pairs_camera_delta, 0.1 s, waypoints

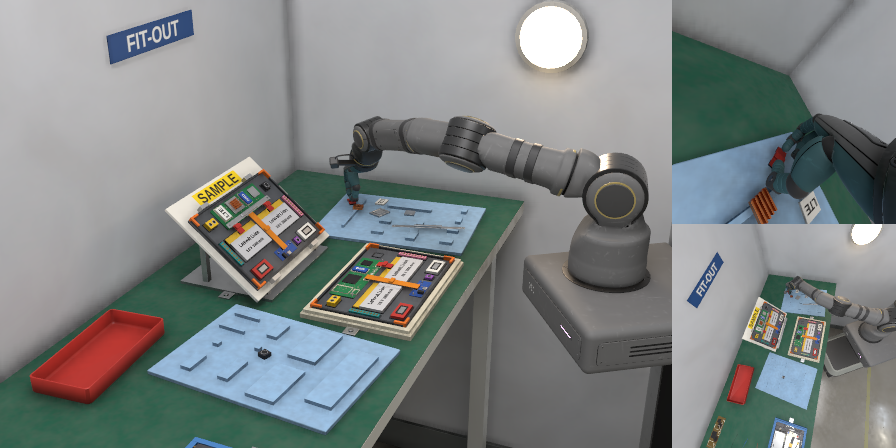R 34 -57 1948, -4 92 40, -19 -40 90, 8, tips 14 25 90, 15 53 92, 6 36 62. Base. Camera 764, -3 -91 -41

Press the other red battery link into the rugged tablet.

position x=-1 y=+2 z=+6 rotation rx=-0.4 ry=+0.5 rz=+0.1 grip=-5 thumb thumb_x=+0 thumb_y=+1 thumb_z=+0 index index_x=+0 index_y=-1 index_z=+0 middle middle_x=-1 middle_y=+0 middle_z=+0 | base forward=+0 left=+0 turn_left=+0.0
